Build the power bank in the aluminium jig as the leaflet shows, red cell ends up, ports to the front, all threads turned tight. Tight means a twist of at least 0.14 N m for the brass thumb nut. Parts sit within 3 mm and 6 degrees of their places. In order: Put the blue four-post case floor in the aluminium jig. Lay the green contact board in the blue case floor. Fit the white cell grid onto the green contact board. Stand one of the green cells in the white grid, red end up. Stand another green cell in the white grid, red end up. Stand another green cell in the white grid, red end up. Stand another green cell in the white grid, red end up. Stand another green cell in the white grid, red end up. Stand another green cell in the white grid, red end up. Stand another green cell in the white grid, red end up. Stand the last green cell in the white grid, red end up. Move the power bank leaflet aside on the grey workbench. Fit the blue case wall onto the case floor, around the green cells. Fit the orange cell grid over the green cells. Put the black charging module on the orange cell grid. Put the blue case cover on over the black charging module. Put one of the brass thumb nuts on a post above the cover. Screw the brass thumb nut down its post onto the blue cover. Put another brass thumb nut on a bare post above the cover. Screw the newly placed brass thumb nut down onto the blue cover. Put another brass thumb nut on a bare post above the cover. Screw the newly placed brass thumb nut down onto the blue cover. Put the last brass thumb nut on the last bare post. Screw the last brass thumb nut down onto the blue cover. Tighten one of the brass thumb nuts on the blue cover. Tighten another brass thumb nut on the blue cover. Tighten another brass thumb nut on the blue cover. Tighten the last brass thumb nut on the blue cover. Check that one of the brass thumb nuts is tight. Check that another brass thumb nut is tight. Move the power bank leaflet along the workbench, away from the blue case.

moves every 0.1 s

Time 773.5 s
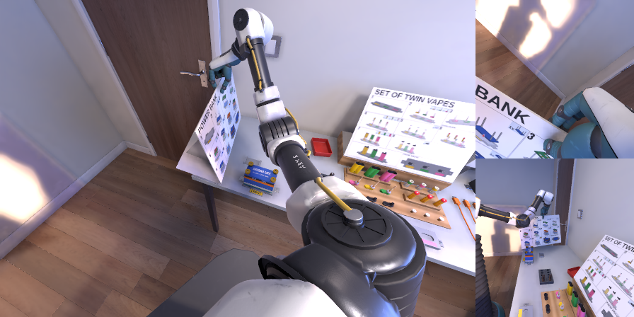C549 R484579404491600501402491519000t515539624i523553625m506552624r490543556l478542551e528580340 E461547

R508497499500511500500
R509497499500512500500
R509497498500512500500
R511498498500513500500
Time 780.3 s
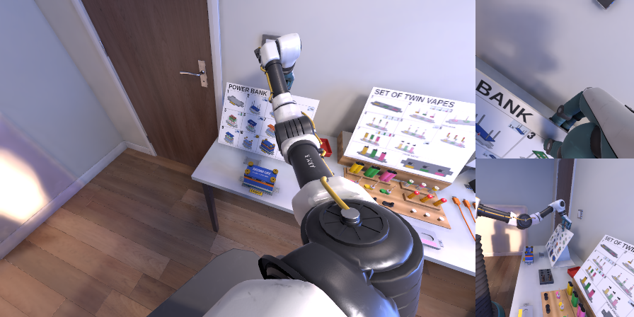C549 R543599429494598484534517593000t514539624i524553625m506553625r490543556l478542551e538578340 E461547

R500503498
R499502497t501513495i498493497m500490494
hold
hold
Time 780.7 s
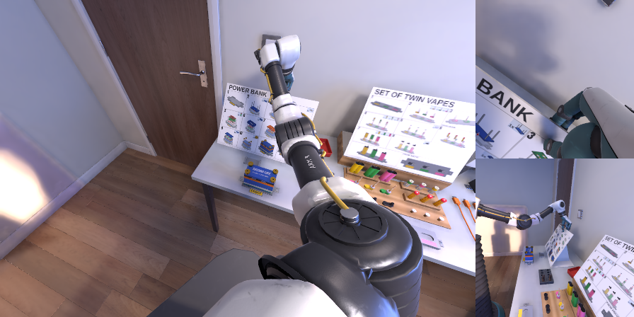C549 R543600429494598484534518592000t515539624i523553625m508552624r490543556l478542551e539579340 E461547

R500497498
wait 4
R500498498t501508498i500496499m498495497
Rt500501500i500499500m500499500
Rt500498500i500502500m500502500
Rt500496500i500504500m501504500
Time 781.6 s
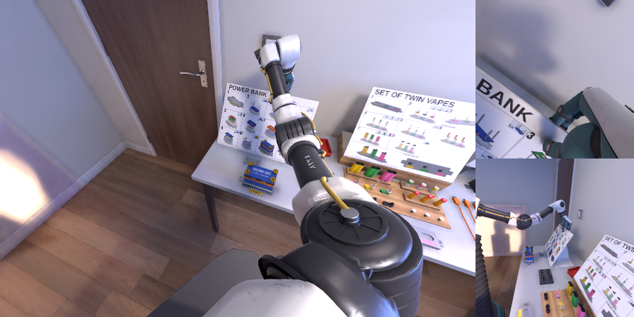C549 R543600429494598484534518592002t515537624i523554626m508554625r490543556l478542551e539579340 E461547

Rt500491499i501511499m501510499r500499502l500499501
Rt500477500i499519500m500523500r500499504l500498504
Rt500482500i500519500m499519501l501497504
Rt500489500m498512501r500499506l501499505
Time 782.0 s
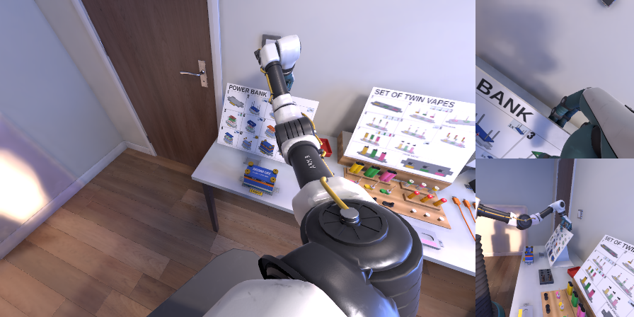C549 R543600429494598484534518592041t515518624i523574625m508575625r490541560l478539554e539579340 E461547

hold
Rr500500504l500500502
Rr500500502l500500502
Rr500500502
R500494498l500500502
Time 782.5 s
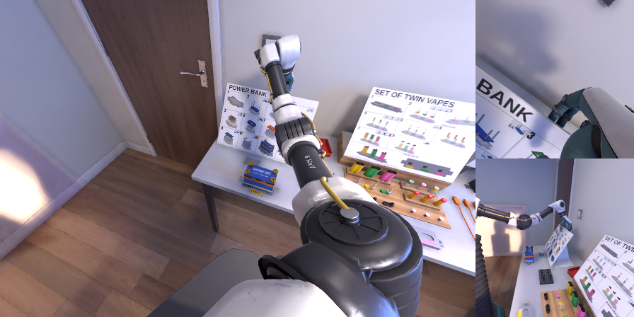C549 R543600429494598484534518592044t515517624i524576625m507576625r490541565l479540558e539579340 E461547

R500485500r500499502
R501476501
R501471502
R502471498t500497500i500503500m500503500
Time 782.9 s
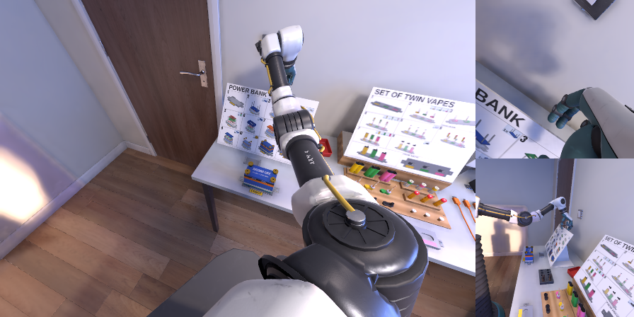C549 R543594430494598484534517592044t515517624i524576625m507576625r490540566l478539559e536573341 E461547

R503474488
R505481477
R507489467
R507494462
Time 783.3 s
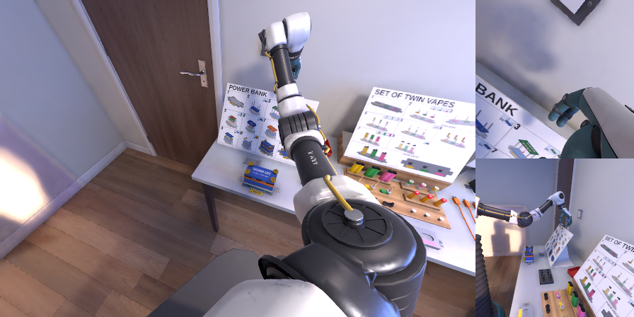C549 R545585423494599484534517593049t515515624i524579625m507579625r490540566l478539559e542576340 E461547

R506496464
R503496470
R501497482
hold
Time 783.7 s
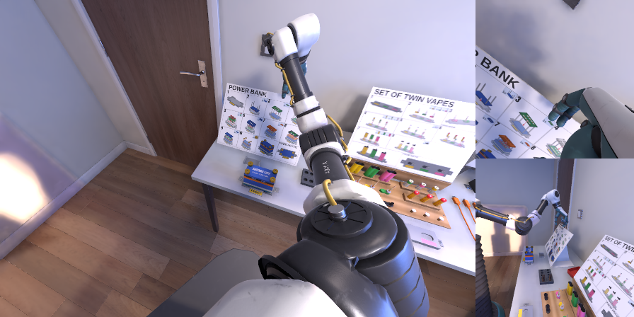C549 R547584412494599484534517593050t515515624i524579625m507579625r490540566l478539559e556582335 E461547

hold
hold
hold
hold
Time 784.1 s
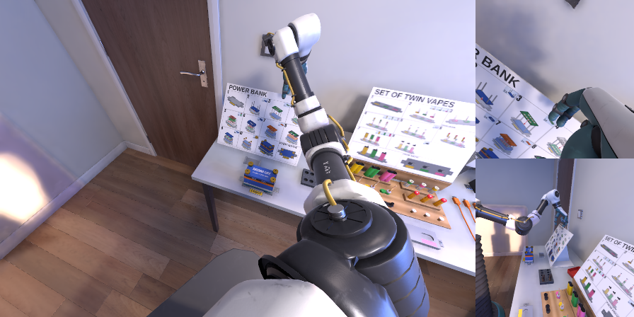C549 R547585412494598484534517592050t515515624i524579625m507579625r490540566l478539559e557582335 E461547

hold
hold
hold
hold
